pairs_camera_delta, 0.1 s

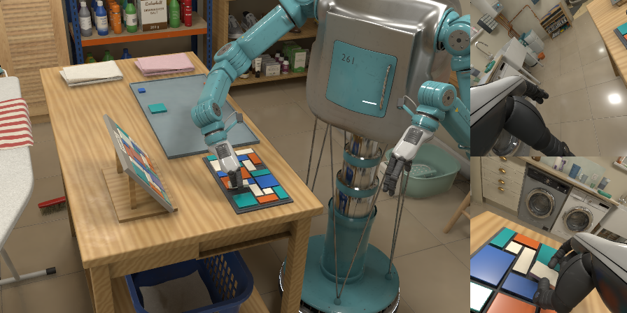R 11 82 1559, 27 77 58, 22 53 -82, 11, tips 18 28 107, 18 64 108, 7 45 63. L 410 54 1385, -2 83 56, 62 -43 66, 96, tips 15 12 123, 21 -106 124, 4 -106 125. Base. Camera 1782, 3 -84 -54

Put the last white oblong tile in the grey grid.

R: position x=+2 y=+7 z=-4 rotation rx=-0.2 ry=-6.1 rz=-3.8 grip=-11 thumb thumb_x=+0 thumb_y=+6 thumb_z=-3 index index_x=+1 index_y=-8 index_z=-3 middle middle_x=+0 middle_y=+0 middle_z=+0 | L: position x=+0 y=+0 z=+0 | base forward=+0 left=+0 turn_left=+0.0
